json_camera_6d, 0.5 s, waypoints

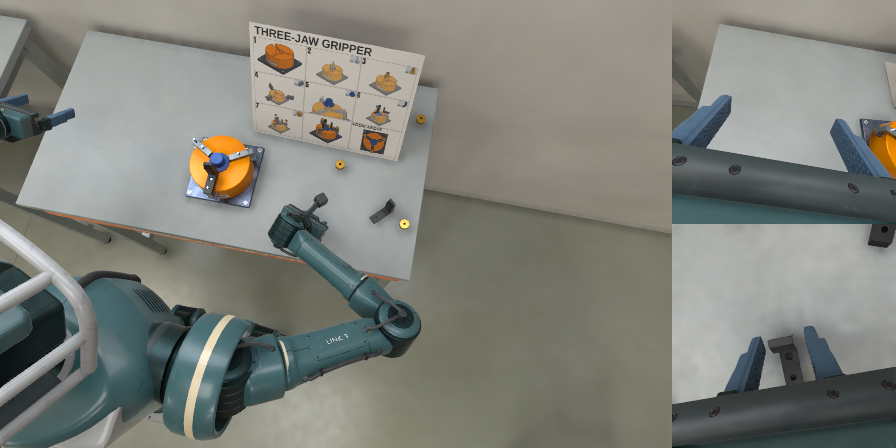R -57 -10 1081, 24 -12 96, 85 51 -15, 44. L -666 -269 947, 24 -51 83, 95 30 -9, 110. Base. Camera 1079, -1 -26 -97
{"right": {"position": [-0.057, -0.010, 1.081], "rotation": [0.478, -0.850, -0.221, 0.845, 0.514, -0.147], "gripper": 0.044}, "left": {"position": [-0.666, -0.269, 0.947], "rotation": [0.201, -0.809, -0.552, 0.951, 0.297, -0.089], "gripper": 0.110}, "base": [0.000, 0.000, 0.000]}

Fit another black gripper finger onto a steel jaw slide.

{"right": {"position": [-0.058, -0.010, 1.081], "rotation": [0.478, -0.850, -0.221, 0.846, 0.513, -0.146], "gripper": 0.002}, "left": {"position": [-0.666, -0.269, 0.947], "rotation": [0.201, -0.809, -0.552, 0.951, 0.297, -0.089], "gripper": 0.110}, "base": [0.000, 0.000, 0.000]}
